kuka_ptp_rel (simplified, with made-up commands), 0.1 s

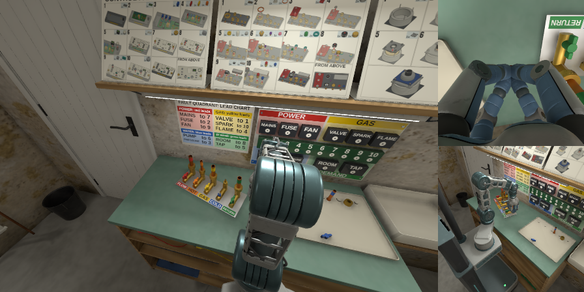R joints -43 48 -4 128 0 56 -31, 454 84 133, 0 -1 -100, 91 42 0, 0, tips 0 -10 158, 10 0 158, 0 10 159, -9 0 159. Torso joints 550. Base. Camera 25 180 735, 78 15 -61, 19 -98 0

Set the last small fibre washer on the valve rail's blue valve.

PTP_REL {A1 -1.60, A2 -1.92, A3 1.34, A4 -2.75, A5 -0.02, A6 1.41, A7 3.54}
GRIP(0.0)
